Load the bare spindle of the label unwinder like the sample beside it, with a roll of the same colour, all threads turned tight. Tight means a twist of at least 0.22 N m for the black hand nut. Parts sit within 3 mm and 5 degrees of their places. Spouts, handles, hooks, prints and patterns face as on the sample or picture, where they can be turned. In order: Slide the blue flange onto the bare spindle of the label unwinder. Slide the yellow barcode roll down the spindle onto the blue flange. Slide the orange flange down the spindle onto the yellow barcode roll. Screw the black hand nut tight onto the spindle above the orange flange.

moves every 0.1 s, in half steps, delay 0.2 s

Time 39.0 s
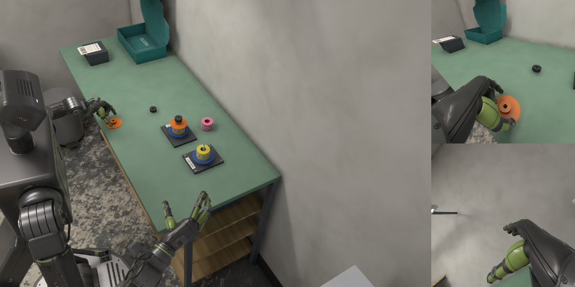C546 R493723405498496600591460500096t515488623i521606624m504606625r487607622l472604602e423793348 L398819587555583496494500400042t515492625i515413626m506457574r490460566l478461559e305776522

L500502500500500500500t500497500i500503500
Lt500497500i500503500
Lt500497500i500503500
Lt500497500i500503500
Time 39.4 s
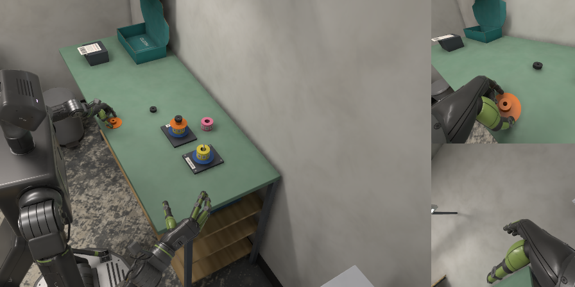C546 R493723405498496600591460500096t515488623i521606624m504606625r487607622l472604602e423793348 L397822587555584497494500400037t515488625i515416626m506457574r490460566l478461559e306778521

Lt500497500i500504500
Lt500497500i500505500
Lt500496500i500506500
Lt500496500i500506500
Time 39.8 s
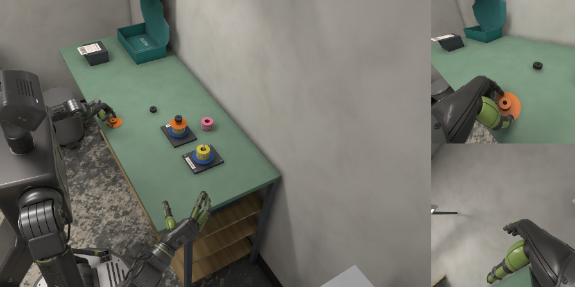C546 R493723405498496600591460500096t515488623i521606624m504606625r487607622l472604602e423793348 L397822587555584497494500400031t515485625i515421626m506457574r490460566l478461559e306778521

Lt500496500i500507500
Lt500496500i500507500
Lt500498499i500505499
Lt500491499i501510498m500500499r500499498l500499499
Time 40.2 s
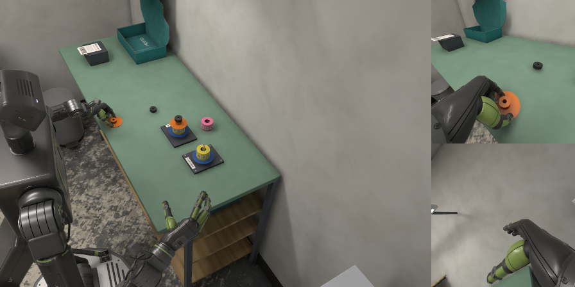C546 R493723405498496600591460500096t515488623i521606624m504606625r487607622l472604602e423793348 L397822587555584497494500400024t515481625i515427626m506457574r490460566l478461559e306778521

Lt500489498i501511497m500500497r500500497l501500497
Lt500490498i501510498m500500497r500500497l501499497
Lm500500497r500500497
Lt501495499i501506499m500500497r500500497l500500498
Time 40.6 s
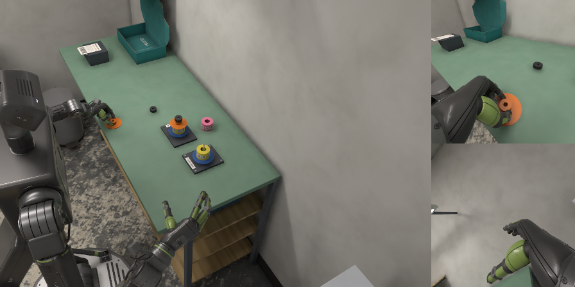C546 R493723405498496600591460500096t515488623i521606624m504606625r487607622l472604602e423793348 L397822587555584497494500400013t515475624i515436625m506457572r490460564l479461558e306778521

Lm500500497r500500497l500500498
Lm500500497r500500497l500500498
Lt500493499m500500497l500499498
hold
Lm500499498r500499498l500499498
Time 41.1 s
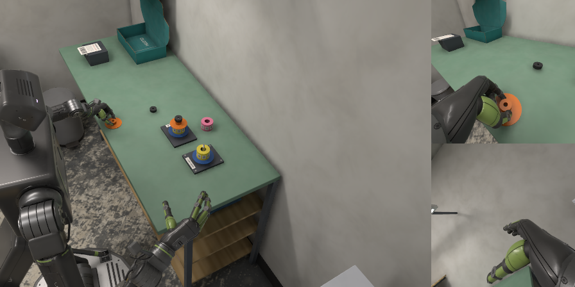C546 R493723405498496600591460500096t515488623i521606624m504606625r487607622l472604602e423793348 L397822587555584497494500400014t515475624i516436625m507456567r490460559l479460554e306778521

L503496499
L503484499
L505468498t501494499i500507498m500500499r499498499
L525456489e503494517
L547450478e517504525
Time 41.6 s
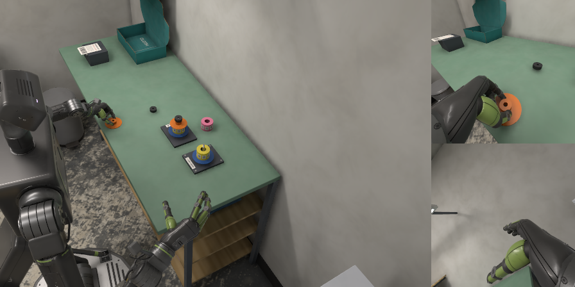C546 R493723405498496600591460500096t515488623i521606624m504606625r487607622l472604602e423793348 L398821587555584497494500400014t515474624i516436625m507456565r490459557l478459552e306778521

L569452468
L582460460500502500500
L589464459500504500500t501492498
L589468459
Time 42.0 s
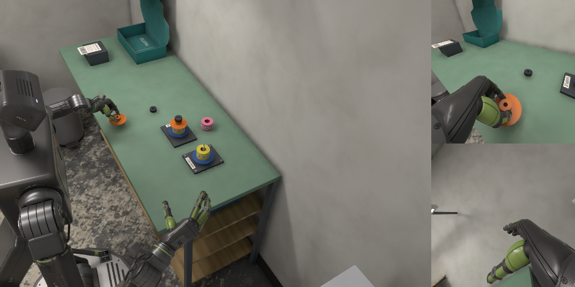C546 R493723405498496600591460500096t515488623i521606624m504606625r487607622l472604602e423793348 L407811583555584497494500400014t515475624i515436625m507456564r490457557l478459552e310779526

L591472458500504500500i501507498m500499499
L592474456500504500500t501491499i501509498l500499499
L590474457500504500500t502489498i502511497r500499499e589514540
L590474457500504500500t501488497i502513496
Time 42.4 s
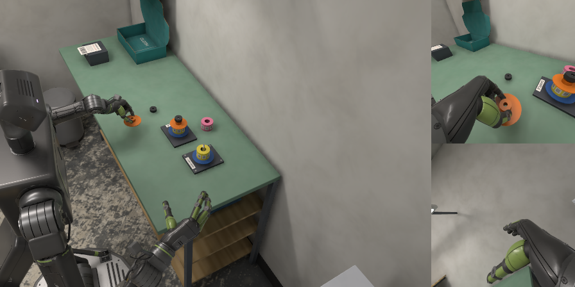C546 R493723406499496600591460500096t515488623i521606624m504606625r487607622l472604602e423793348 L426804573555584496491500400014t515474624i515436625m507455564r490457557l478459552e325785535

L590474457500504500500t501486496i502514495
L590472455498504499500t501484496i502516495
L590472455498504499500t501486496i502514496
L588472456500504500500t501488497i502512497
